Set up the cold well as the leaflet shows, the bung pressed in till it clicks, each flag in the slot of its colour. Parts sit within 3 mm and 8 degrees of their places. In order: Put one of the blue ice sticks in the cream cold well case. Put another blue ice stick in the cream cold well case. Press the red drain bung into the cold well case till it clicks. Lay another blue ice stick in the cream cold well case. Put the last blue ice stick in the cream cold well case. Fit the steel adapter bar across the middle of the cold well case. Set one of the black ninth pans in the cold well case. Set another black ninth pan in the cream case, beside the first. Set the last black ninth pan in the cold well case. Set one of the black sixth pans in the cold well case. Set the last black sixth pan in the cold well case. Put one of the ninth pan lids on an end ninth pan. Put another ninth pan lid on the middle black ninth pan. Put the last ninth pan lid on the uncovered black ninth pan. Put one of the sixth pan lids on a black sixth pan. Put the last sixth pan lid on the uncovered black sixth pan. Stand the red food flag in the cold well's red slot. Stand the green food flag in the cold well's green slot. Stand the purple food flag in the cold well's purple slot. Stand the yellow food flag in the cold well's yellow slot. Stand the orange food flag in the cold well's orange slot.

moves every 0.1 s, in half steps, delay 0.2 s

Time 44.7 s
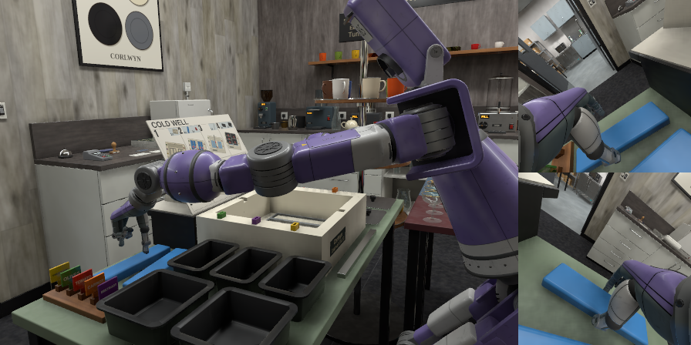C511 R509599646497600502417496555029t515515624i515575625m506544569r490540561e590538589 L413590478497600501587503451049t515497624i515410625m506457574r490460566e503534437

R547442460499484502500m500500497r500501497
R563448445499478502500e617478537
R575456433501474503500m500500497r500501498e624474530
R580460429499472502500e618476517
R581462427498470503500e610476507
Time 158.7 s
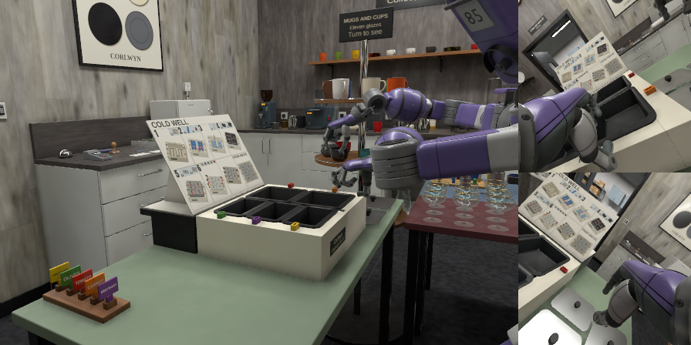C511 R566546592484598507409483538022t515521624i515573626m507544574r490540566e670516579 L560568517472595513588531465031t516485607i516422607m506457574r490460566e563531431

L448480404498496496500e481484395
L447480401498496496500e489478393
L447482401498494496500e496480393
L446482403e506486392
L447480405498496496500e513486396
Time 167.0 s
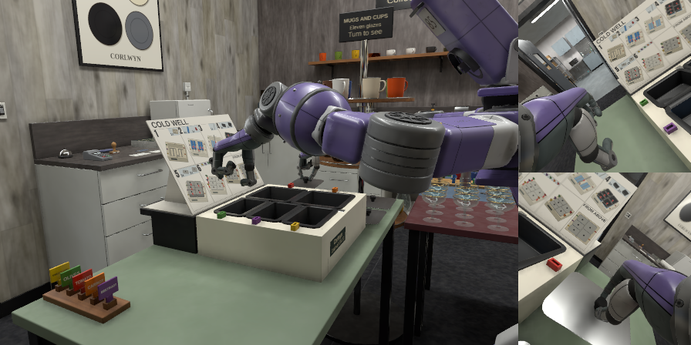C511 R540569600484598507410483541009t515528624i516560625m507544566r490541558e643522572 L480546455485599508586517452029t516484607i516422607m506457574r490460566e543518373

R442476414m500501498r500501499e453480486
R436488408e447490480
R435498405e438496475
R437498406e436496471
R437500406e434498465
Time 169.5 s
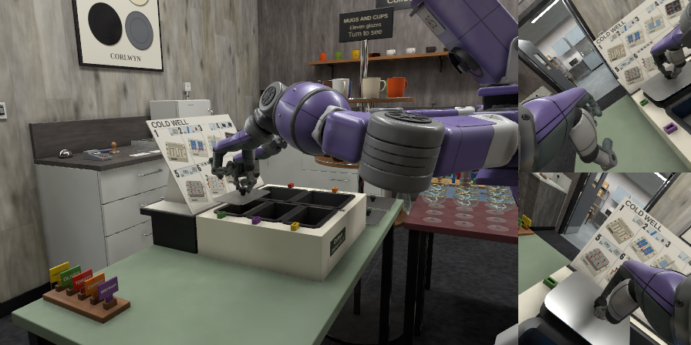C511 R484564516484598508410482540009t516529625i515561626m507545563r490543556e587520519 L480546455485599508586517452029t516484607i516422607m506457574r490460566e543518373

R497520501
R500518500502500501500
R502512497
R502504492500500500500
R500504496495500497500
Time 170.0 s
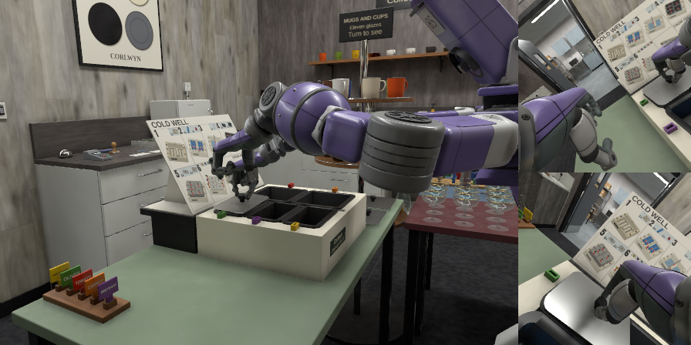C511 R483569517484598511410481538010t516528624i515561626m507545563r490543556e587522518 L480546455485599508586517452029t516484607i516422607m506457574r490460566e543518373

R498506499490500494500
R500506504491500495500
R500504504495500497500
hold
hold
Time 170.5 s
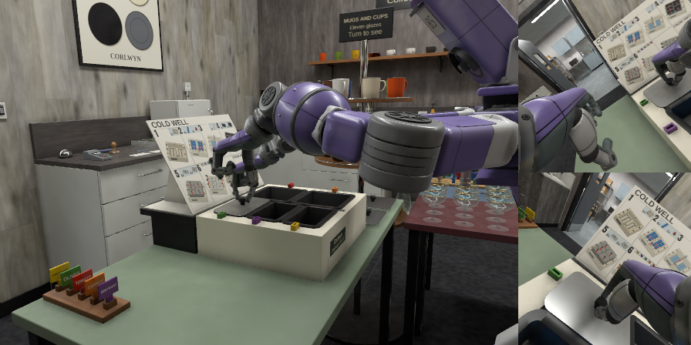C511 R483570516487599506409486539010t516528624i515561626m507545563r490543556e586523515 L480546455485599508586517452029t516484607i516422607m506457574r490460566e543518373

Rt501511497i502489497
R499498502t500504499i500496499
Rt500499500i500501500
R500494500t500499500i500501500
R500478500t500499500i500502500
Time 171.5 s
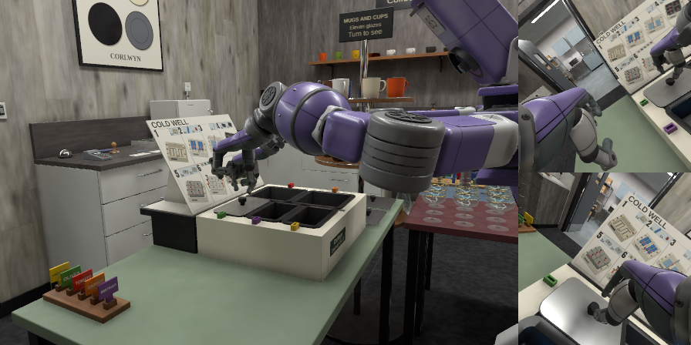C511 R484562517487599506409486539021t516521625i515570626m507545565r490542558e587519517 L480546455485599508586517452029t516484607i516422607m506457574r490460566e543518373

R563514551i500505499m499499505r500499505
R574510563499500502500m500499504
R585512569t499500500m500499503
R587512568r500500501e580500597
R588510571m500499502e580498585
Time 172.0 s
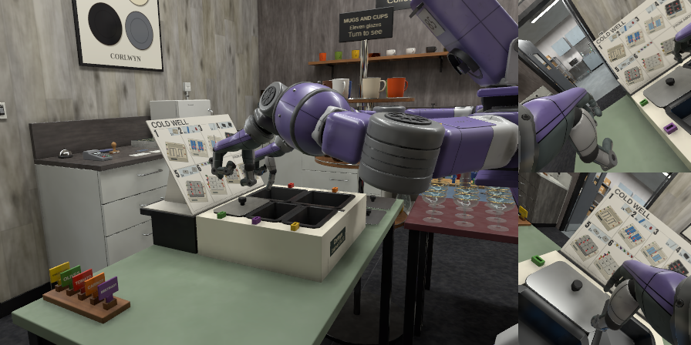C511 R500563530486599506409485540033t516514625i515579625m506544573r490540565e600519544 L480546455485599508586517452029t516484607i516422607m506457574r490460566e543518373

R589510574e587500577
R591514573498502499500e589506569
R586510570e591504559
R590512572500500500500e596504553
R588508571e599502545
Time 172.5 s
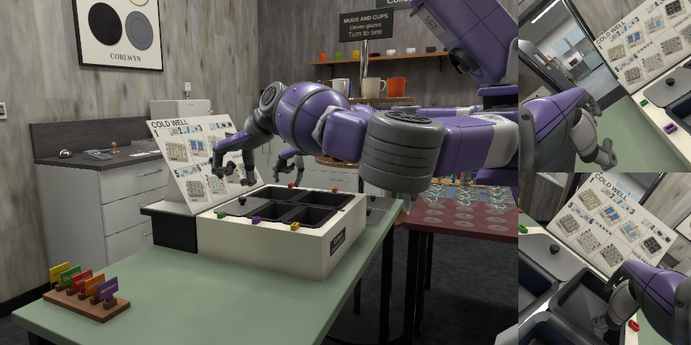C511 R523566549485599506410484540032t515514625i515580625m506543575r490540566e623519564 L480546455485599508586517452029t516484607i516422607m506457574r490460566e543518373

R586510570e595504536
R585512569500502500500e593504528
R583518568e593506520
R579526563e590508514
R572546559e575514507
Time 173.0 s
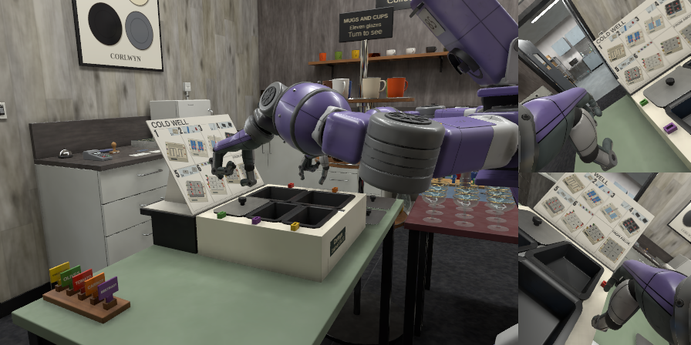C511 R548570570484599507410483541032t515514625i515580625m506543575r490540566e649520573 L480546455485599508586517452029t516484607i516422607m506457574r490460566e543518373

R566564553e566520502
R559570549500500500500e557522499
R553568543e546520497
R542556535e534514497
R528536524
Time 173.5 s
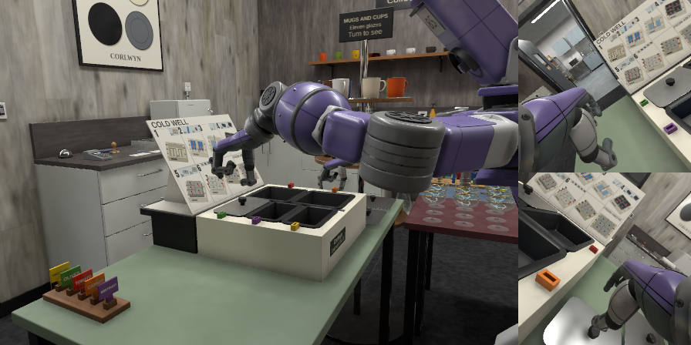C511 R564586583484599507410483541032t515514625i515580625m506543575r490540566e666525574 L480546455485599508586517452029t516484607i516422607m506457574r490460566e543518373

R514518511
R505506503
hold
hold
R498514499t500503500i500498500
R498526499t500505500i500495500
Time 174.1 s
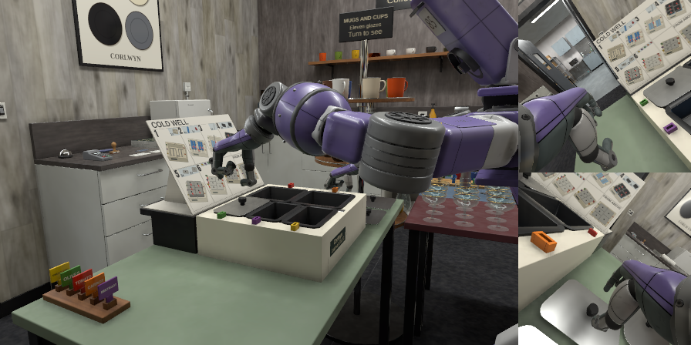C511 R567590586484599507410483541032t515514625i515580625m506543575r490540566e669526574 L480546455485599508586517452029t516484607i516422607m506457574r490460566e543518373

R498534499
R497532501t500505499i500496500
R500526500t500505499i500496500
R500516500t500504500i500496500
R500508500t500503500i500496500
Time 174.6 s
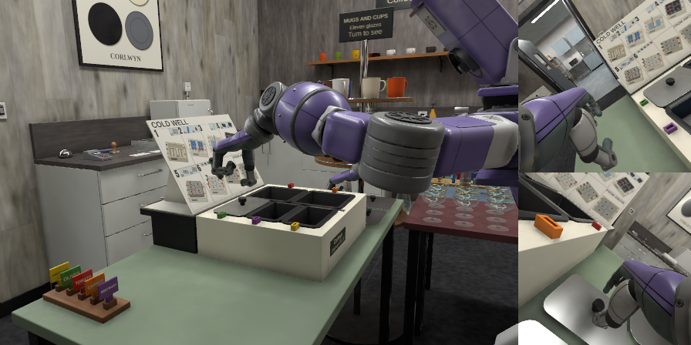C511 R567597586484599507410483541024t515520624i515574625m506543575r490540566e667530573 L480546455485599508586517452029t516484607i516422607m506457574r490460566e543518373

Rt500503500i500496500
Rt500504500i500496500
Ri500496500
Rt500503500i500496500
Rt500504500i500496500
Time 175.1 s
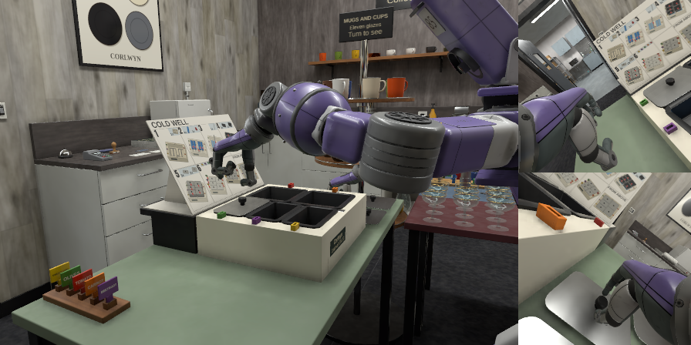C511 R567598586484599507410483541014t515526624i516568625m506543575r490540566e667530573 L480546455485599508586517452029t516484607i516422607m506457574r490460566e543518373

Rt500504500i500496500
Rt500504500i500495500
Rt500502499i500497499
R500502500t500507498i501492498m500500498r500500498
Rt501513496i502487495m500500497r500500497
R500500500t501513496m500500497r500500497
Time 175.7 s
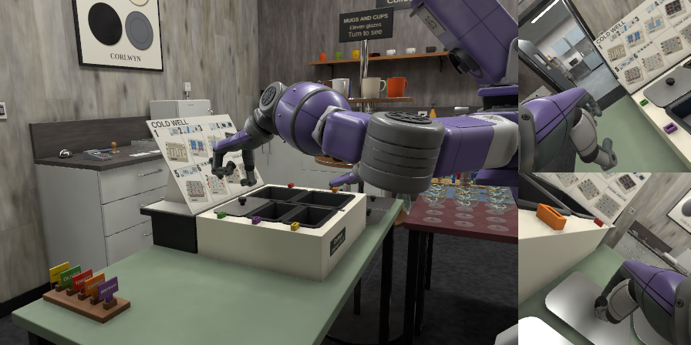C511 R567598586484599507410483541010t515529624i515564626m506543575r490540566e667530573 L480546455485599508586517452029t516484607i516422607m506457574r490460566e543518373

R500492500t501514496i502487496m500500497r500500497
R500478500m500500497r500500497
R500454500m500500497r500500497
R500432500m500500497r500500497
R500412500
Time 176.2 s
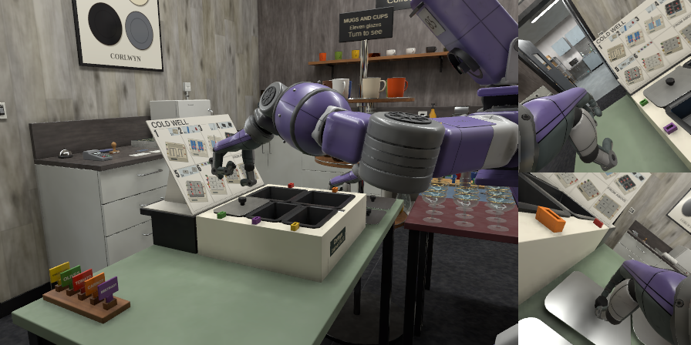C511 R567595586484599507410483541008t515530624i516563625m507543570r490540561e668529573 L480546455485599508586517452029t516484607i516422607m506457574r490460566e543518373

R500394500m500500497r500501497e515458502
R498396496e506460501
R492406490500500500500m500500497e502468501
R478430471r500501499e485476502
R459452443e459484503
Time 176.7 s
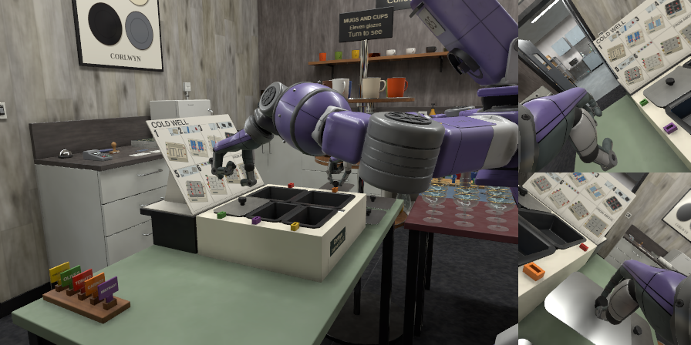C511 R566568585484598507410482541008t515530624i516563625m507544565r490541557e671519574 L480546455485599508586517452029t516484607i516422607m506457574r490460566e543518373

R440468420m500501499r500502499e435488503
R433486409e418494500
R433496406e416498496
R432496408e408498490
R433498406e405496483
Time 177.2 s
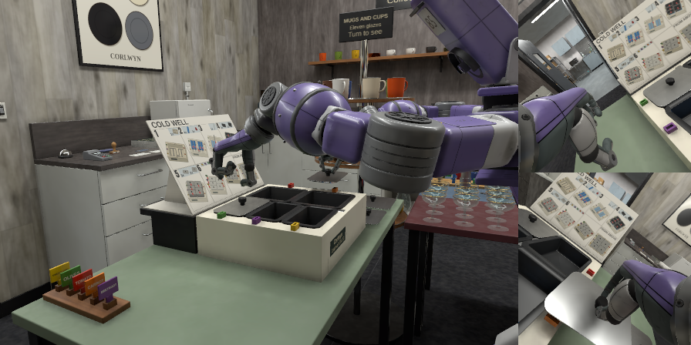C511 R554562567485599507410483541009t515530624i516563625m507544563r490543555e654517574 L480546455485599508586517452029t516484607i516422607m506457574r490460566e543518373

R434500407e405498476
R433496406e405498469
R432500408e404500461
R433500406e405500453
R433498406e410500448
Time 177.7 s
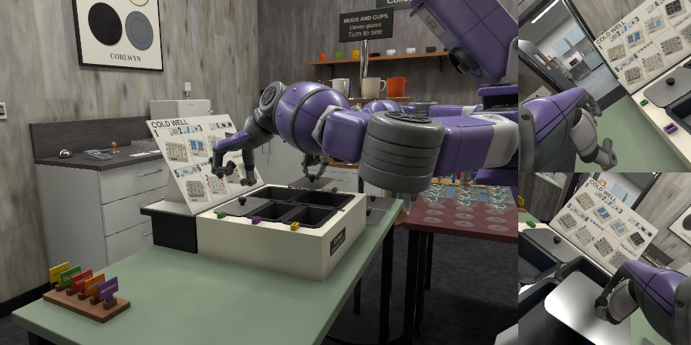C511 R534561540485599507410483541009t515530624i516563625m507544563r490544555e628516566 L480546455485599508586517452029t516484607i516422607m506457574r490460566e543518373

R434498407e414500442
R436500408e418502435
R433496409e421496425
R439502415e430500423
R448504427e443502431
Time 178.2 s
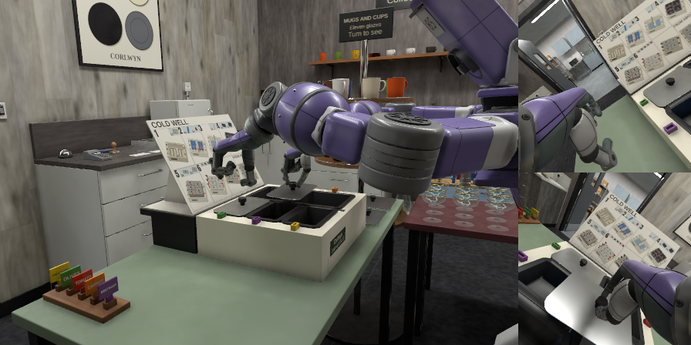C511 R518561517485599507410483541009t515530624i516563625m507544563r490544555e605516549 L480546455485599508586517452029t516484607i516422607m506457574r490460566e543518373

R464508451e465506453
R480504472501500503500
hold
hold
hold
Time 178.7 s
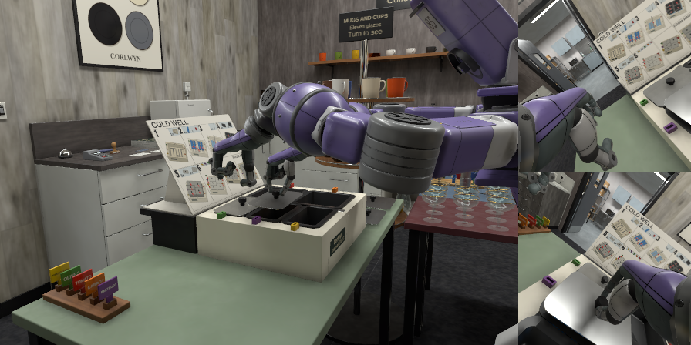C511 R507562503484599507410483541009t515530624i516563625m507544563r490544555e596517538 L480546455485599508586517452029t516484607i516422607m506457574r490460566e543518373

R499502502t503514496m500501499
R499508502502502501500
R499516502503504502500
R498520503504504500500
R498520503504504500500
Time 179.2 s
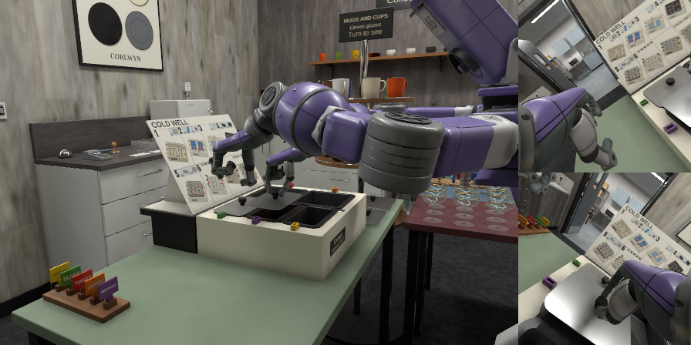C511 R507563503484598508411482542009t516530624i516563625m507545562r490544555e596518537 L480546455485599508586517452029t516484607i516422607m506457574r490460566e543518373

R501518503
R502518501502502501500
R502512497
R502504489500500500500
R501504494495500497500
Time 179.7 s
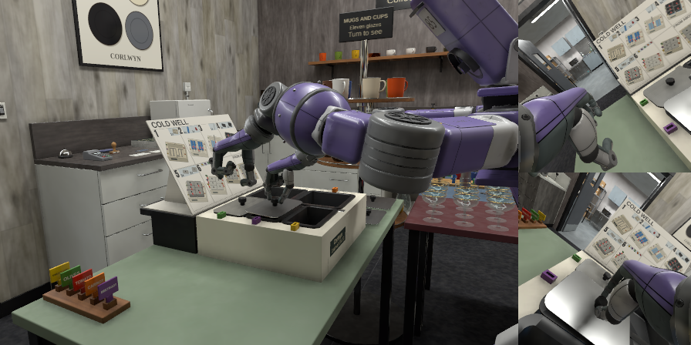C511 R507569504483598511412480544009t516530624i516563625m507545562r490544555e595521536 L480546455485599508586517452029t516484607i516422607m506457574r490460566e543518373

R499506502490500494500
R497506505491500495500
R498504503494500499500
hold
hold
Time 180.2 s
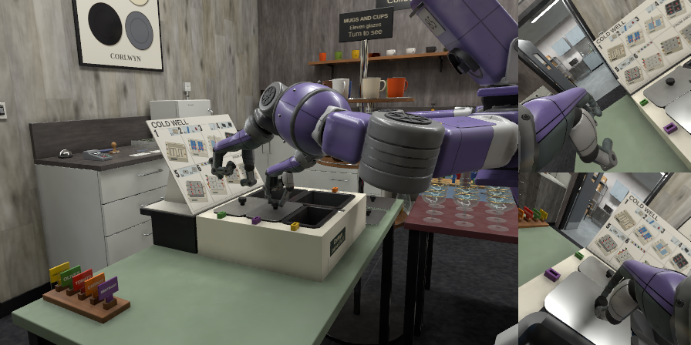C511 R507570503486599505412485545009t516530624i516563625m507545562r490544555e595522536 L480546455485599508586517452029t516484607i516422607m506457574r490460566e543518373

Rt501507498i501494498
R500498500t500499500i500499500
Ri500501500
R500494500t500499500i500501500
R500478500t500498500i500502500e498482499
R502462501t500497500i500503500e501472503
R503456502t500492500i500509500m500499504r500498504
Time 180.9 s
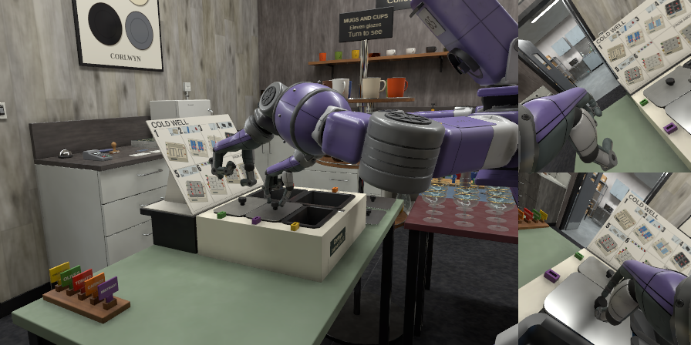C511 R507568503486599505412485545013t515527624i516565625m507545562r490544555e595521537 L480546455485599508586517452029t516484607i516422607m506457574r490460566e543518373

R508464507t500488500i500513500m500499506r500497506
R522484518m500500506r500497507
R540504531501498498500m500500506r500499506
R562512549m499499505r500500504
R580510562m499499504e568500578
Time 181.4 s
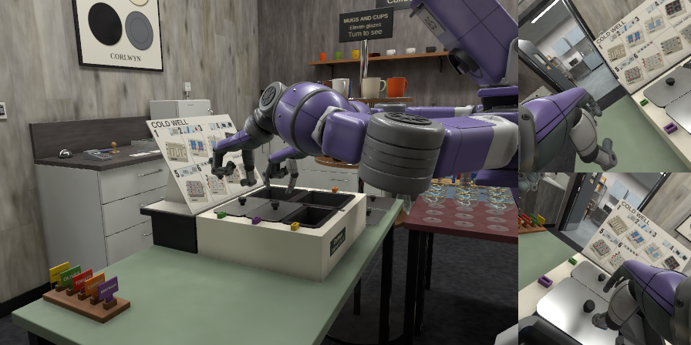C511 R513562508486599506411485544031t515515624i516579625m507544571r490540564e599517542 L480546455485599508586517452029t516484607i516422607m506457574r490460566e543518373

R587510568500500500500r500500501e578498577
R587510568m500500502r500500501e583500571
R589510569500498500500e591504566
R590512568e597506560
R589510569e604504555
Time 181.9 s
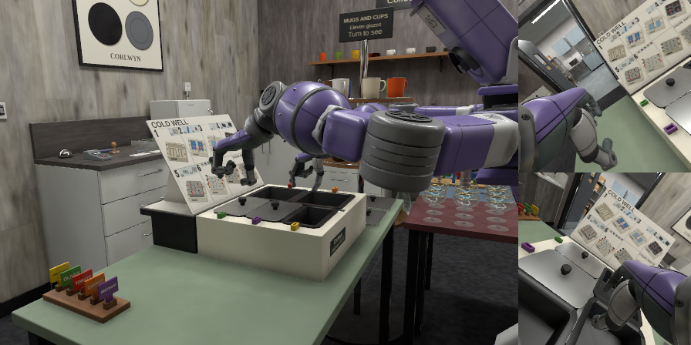C511 R534564524485599506411484543032t515514624i516579625m506544574r490540566e620518562 L480546455485599508586517452029t516484607i516422607m506457574r490460566e543518373

R589508569e608502546
R587508568501498498500e612504534
R589508569e619502527
R587510568e618502517
R589514569500500500500e626504508
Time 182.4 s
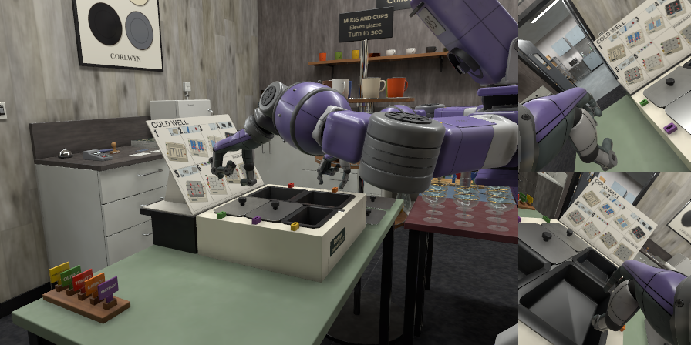C511 R560567545485599506411484542032t515514624i516579625m506544575r490540566e649519573 L480546455485599508586517452029t516484607i516422607m506457574r490460566e543517373

R583516564
R581526563
R573546557500498500500
R568564554
R562572549
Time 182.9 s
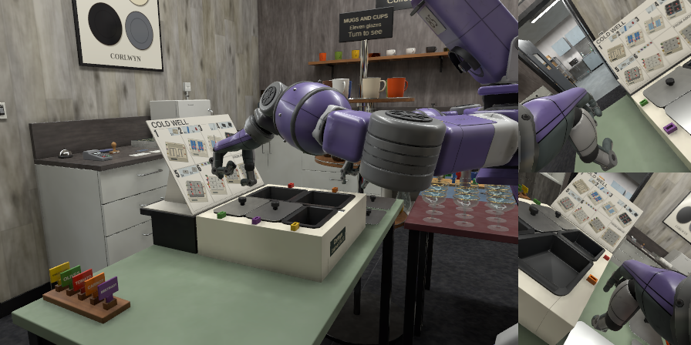C511 R580573560484599506410483541032t515514624i516579625m506544575r490540566e680521572 L480546455485599508586517452029t516484607i516422607m506457574r490460566e543517373

R558570544
R543552533502500501500
R529538522
R514520511
hold
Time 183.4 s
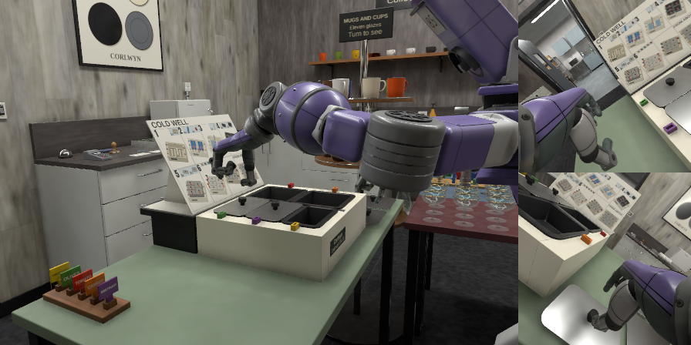C511 R593589570484598507410482541032t515514624i516579625m506544575r490540566e693523568 L480546455485599508586517452029t516484607i516422607m506457574r490460566e543517373

hold
R500500500
R500502500t500503500i500498500
R499514502t500505500i500495500
R497526501i499495500
R497532501t499504500i499496500
R498532499t500504500i500495500
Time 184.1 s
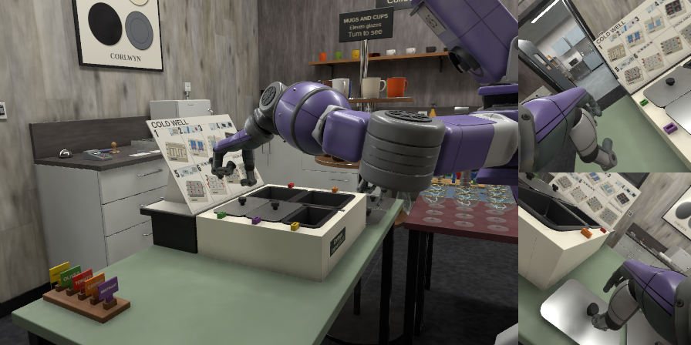C511 R593592571484598507410482541026t515518624i516575625m506544575r490540566e693523568 L480546455485599508586517452029t516484607i516422607m506457574r490460566e543517373

R498526499i500495500
R500518500t500503500i500495500
R500508500t500503500i500495500
Rt500503500i500495500
Rt500504500i500495500
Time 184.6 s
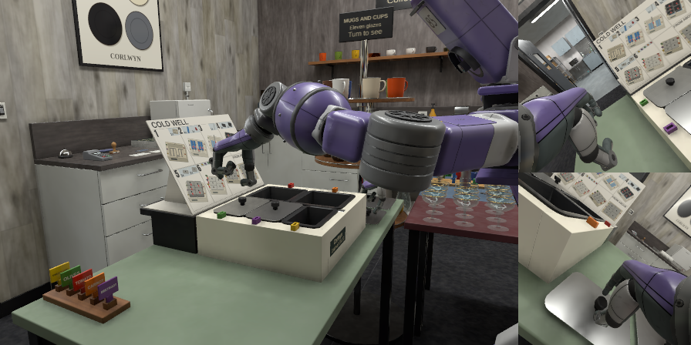C511 R593598571484598507410482541019t515522624i515569625m506544575r490540566e691525569 L480546455485599508586517452029t516484607i516422607m506457574r490460566e543517373

Rt500504500i500495500
Rt500504500i500495500
Rt500504500i500499499
Rt500499500i500498499
Rt500505499i501492498m500500499r500500499
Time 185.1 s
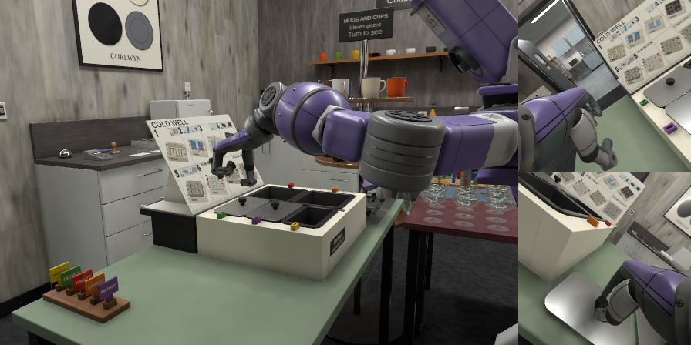C511 R593598571484598507410482541011t515527624i515564625m506544575r490540566e691525569 L480546455485599508586517452029t516484607i516422607m506457574r490460566e543517373

Rt501510498i502487497m500500497r500500497
Rt501514496i502485495
R500492500t501514496m500500497r500500497
R500478500t501515496m500500497r500500497
R500456500m500500497
R500436500i502487496m500500497r500500497
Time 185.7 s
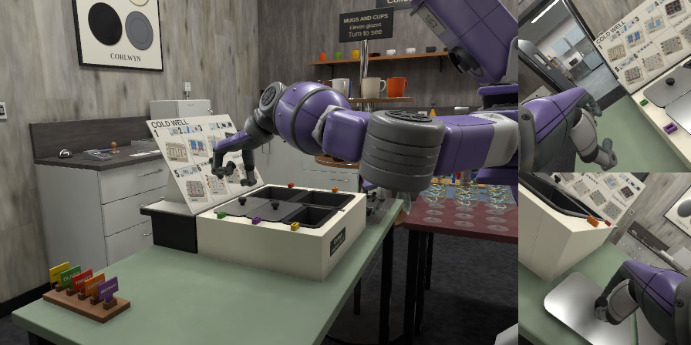C511 R593597571484598507410483541009t515528624i516560625m506544571r490540562e691525568 L480546455485599508586517452029t516484607i516422607m506457574r490460566e543517373

R500416500
R500400500m500500497r500501497
R494398494
R487412483m500500497r500501498
R470436461
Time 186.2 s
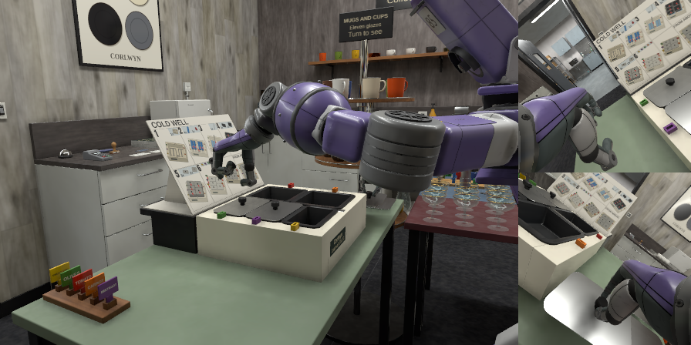C511 R593576571484598507411482541009t515528624i516561625m506544567r490541558e696520566 L480546455485599508586517452029t516484607i516422607m506457574r490460566e543517373

R449458437m500500497r500501499e434492528
R434474419e403492533
R432486415e389492529
R434494412e380494522
R431494410e369496513
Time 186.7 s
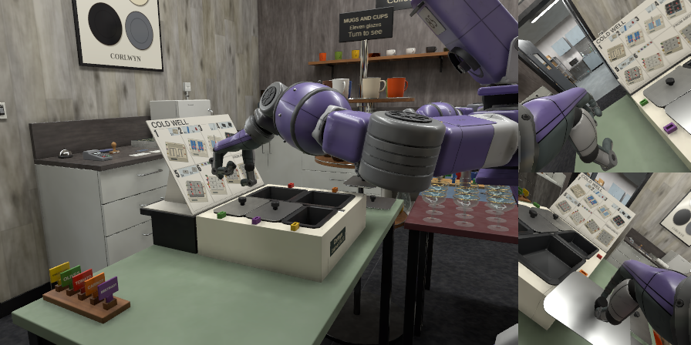C511 R581563556484598507410483541009t515528624i516561625m506544563r490542556e678518573 L480546455485599508586517452029t516484607i516422607m506457574r490460566e543518373

R431496410e366498502
R431496410e366496490
R431496412e371496479
R433496413e375498467
R432496411e378498455
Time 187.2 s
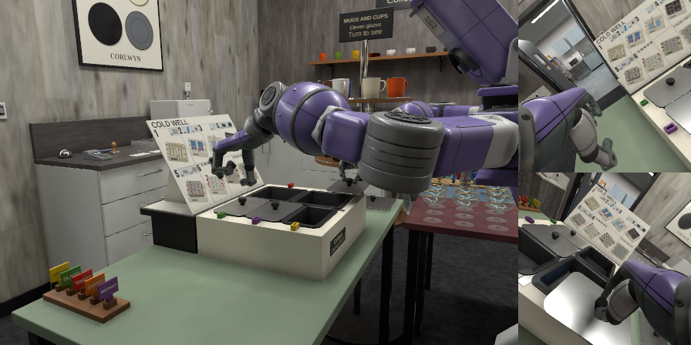C511 R563562532484598507410483541009t515528624i516561625m506544563r490542556e643517572 L480546455485599508586517452029t516484607i516422607m506457574r490460566e543518373

R434496412e387496447
R434496412e396498440
R434496412e403498433
R433498413e412500429
R435498417e421500425
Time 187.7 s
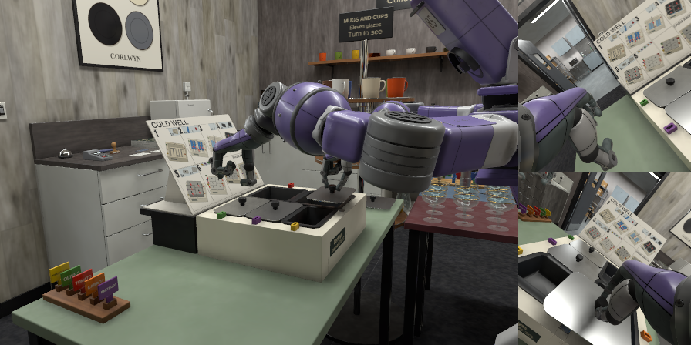C511 R543562506485599507410483541009t515528624i516561625m506544563r490542556e613516557 L480546455485599508586517452029t516484607i516422607m506457574r490460566e543518373

R449500433e442502437
R463502450e460502453
R479504473
R492502490
Rt503516495m500501500r500501499
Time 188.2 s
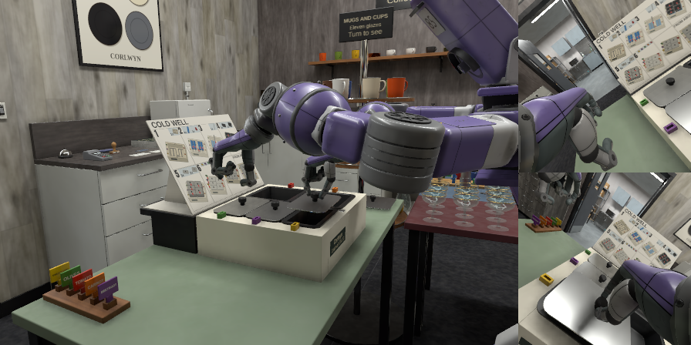C511 R531562490485599507410483541009t515528624i516561625m506544563r490542556e599517542 L480546455485599508586517452029t516484607i516422607m506457574r490460566e543518373

hold
hold
R499504502502500501500
R497512505503502502500
R494520506504504500500
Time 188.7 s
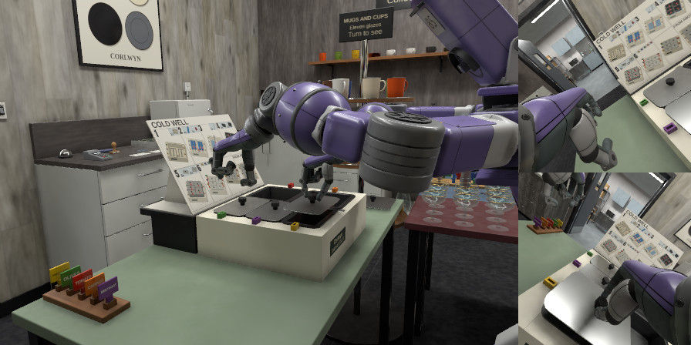C511 R531562490484598507410482541010t516528624i515561625m506545563r490543555e599517542 L480546455485599508586517452029t516484607i516422607m506457574r490460566e543518373

R494520506504504500500
R495520504
R497518501502502501500
R500514496t501515496
R502506492500500500500
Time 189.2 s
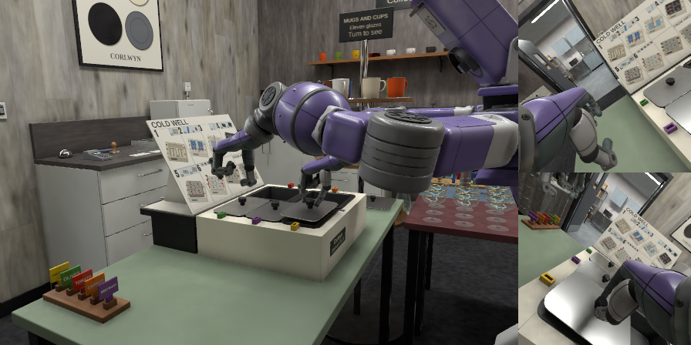C511 R529568491483598511412480543010t516528624i515561625m506545563r490543555e598520540 L480546455485599508586517452029t516484607i516422607m506457574r490460566e543518373

R502504492497500498500
R501504498491500495500
R499506502489500496500
R501506503493500496500
R502504501497500498500
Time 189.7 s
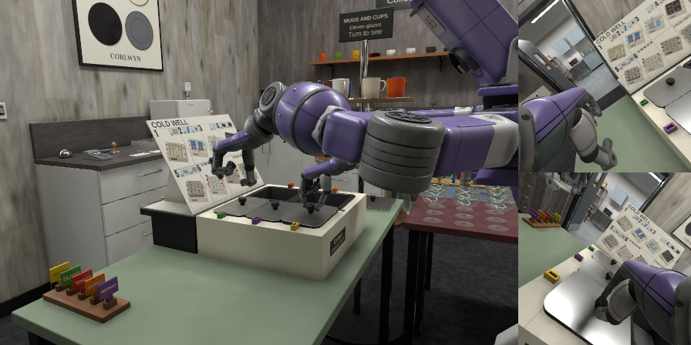C511 R530570490486599507411484544010t515528624i515561625m506545563r490543555e598522541 L480546455485599508586517452029t516484607i516422607m506457574r490460566e543518373

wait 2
Rt501511497i501491497
R500498500t500503499i500497499
R500496500t500499500i500501500
R500492500t500499500i500501500
R500478500t500498500i500502500e501482503
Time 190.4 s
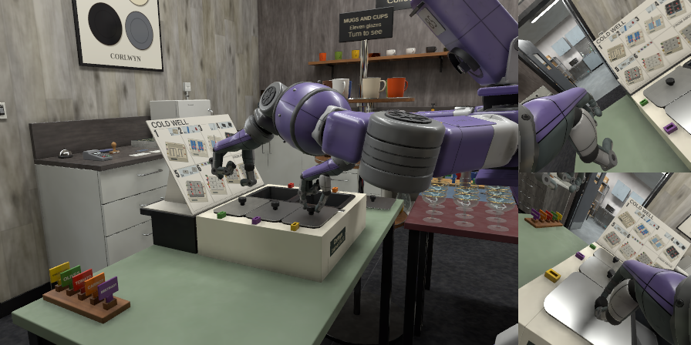C511 R530570490487599505411486544011t515527624i515562625m506545563r490543555e598522541 L480546455485599508586517452029t516484607i516422607m506457574r490460566e543518373

R502462501t500498500i500502500e501474503
R501460505t500494500i500508500m500500502r500499502e502476504
R503464511t500490500i500512500m500498504r500498506e507480509
R508482533t500489500i500513500m500497505r500497507e520488526
R517498557t500494500m500499507r500498506
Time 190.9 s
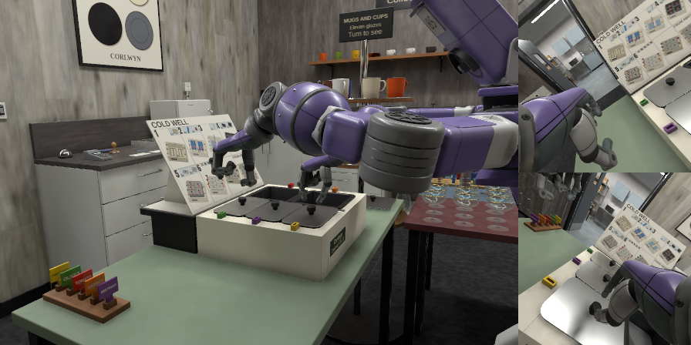C511 R530562491487599505411486544022t515521624i515570626m506544565r490542558e599517542 L480546455485599508586517452029t516484607i516422607m506457574r490460566e543518373

R525508583m500500506r500499505
R529508596500498500500m500501505
R531508607e582502570
R532506610e584498562
R532506606502500501500m500500501e585500553
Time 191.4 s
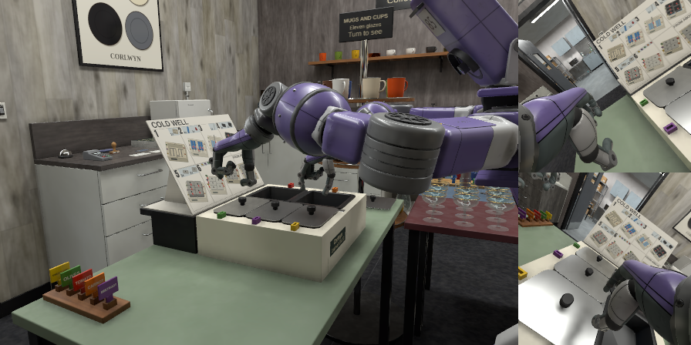C511 R537563513486599505411486543031t515514624i515579625m506543573r490540565e614518558 L480546455485599508586517452029t516484607i516422607m506457574r490460566e543518373

R534508607e586504547
R532506606e586504540
R532506606e585504532
R531504607500498500500e582502526
R530506606e577502520
